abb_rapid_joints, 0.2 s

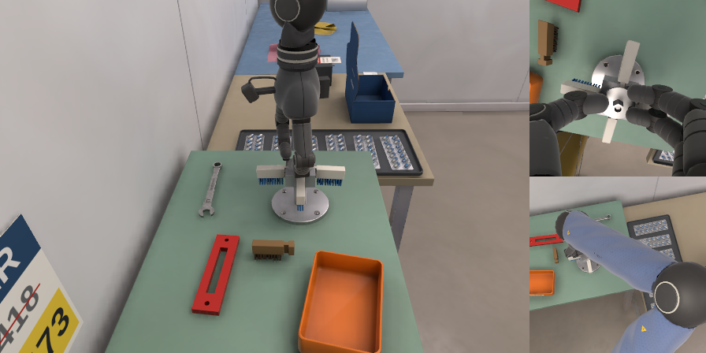R joints -10 141 -7 121 -44 31 -123, 571 -549 979, 1 0 -100, -19 -98 0, 20, tips 0 -22 159, 15 20 160, -15 21 160. Torso joints 540. Base. Camera 767 -34 1360, -21 -78 -59, -96 29 -5
MoveAbsJ [-10.4,140.9,-6.8,120.6,-44.1,31.5,-122.9], vmax, fine, tool0;
g_MoveTo 20.1;
Set_thumb [0.0,-22.1,158.7];
Set_index [15.2,20.0,159.8];
Set_middle [-15.2,21.0,160.2];
Set_torso [539.8];
Set_base [0.0,0.0,0.0];

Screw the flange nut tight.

MoveAbsJ [-10.3,137.7,-4.1,120.5,-48.5,30.6,-136.8], vmax, fine, tool0;
Set_thumb [0.0,-21.9,158.7];
Set_index [15.2,19.5,159.2];
Set_middle [-15.2,21.4,160.2];
Set_torso [540.8];
Set_base [0.0,0.2,0.0];
